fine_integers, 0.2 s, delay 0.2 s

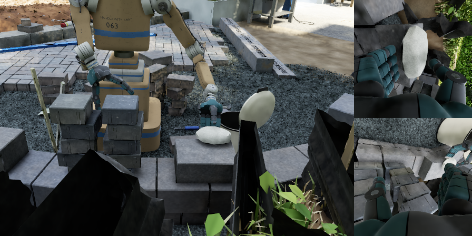R 570 7 558, 18 51 -84, -24 85 47, 156, tips 0 -96 181, 43 93 184, 14 93 184, -14 93 184, -43 93 184. L 569 522 403, 92 -6 -38, 38 -2 92, 90, tips 0 60 180, 43 -56 184, 14 -56 184, -14 -56 184, -43 -56 184. Camera 1979 221 1218, -88 7 -47, 5 100 5
57004,718,55849,-2678,27856,7529,15640,0,-9588,18060,4273,9293,18365,1424,9293,18365,-1424,9293,18365,-4273,9293,18365,56869,52194,40279,15242,14401,9583,9003,0,5966,18016,4273,-5617,18401,1424,-5617,18401,-1424,-5617,18401,-4273,-5617,18401

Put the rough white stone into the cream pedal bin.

57023,725,55831,-2675,27862,7533,15640,0,-9581,18064,4273,9284,18368,1424,9284,18368,-1424,9284,18368,-4273,9284,18368,60518,51988,40859,15224,14346,9629,9024,0,5892,18019,4273,-5611,18429,1424,-5611,18429,-1424,-5611,18429,-4273,-5611,18429
